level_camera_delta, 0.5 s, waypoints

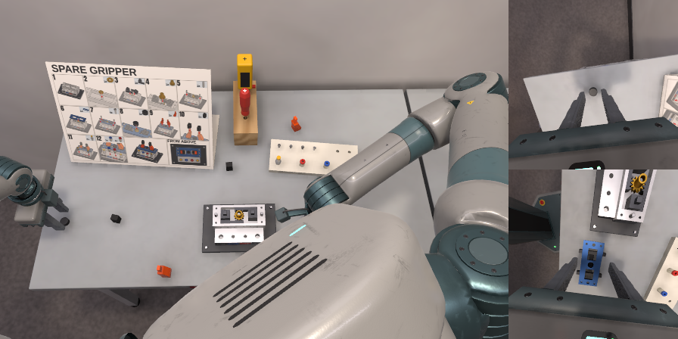R 149 984 299, 0 100 0, 0 0 100, 76. L -507 1016 357, 0 100 0, -2 0 100, 39. Base. Camera 1053, 1 90 44, 100 -1 0

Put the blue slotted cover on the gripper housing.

R519527495500501500500 L500500500 B500500500
